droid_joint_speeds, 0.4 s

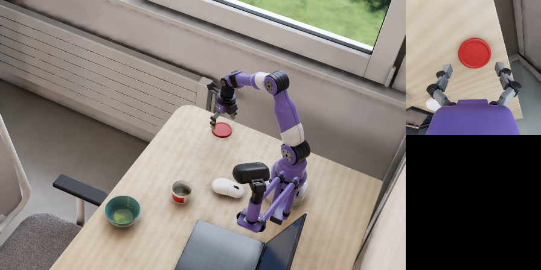R joints 25 30 101 0 50 0, 308 -146 789, 0 0 -100, -43 -90 0, 82. Camera -193 1285 2300, 26 -64 -72, -89 -44 8

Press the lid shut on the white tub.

[0.00, 0.06, 0.00, 0.00, -0.07, 0.00, 0.00]
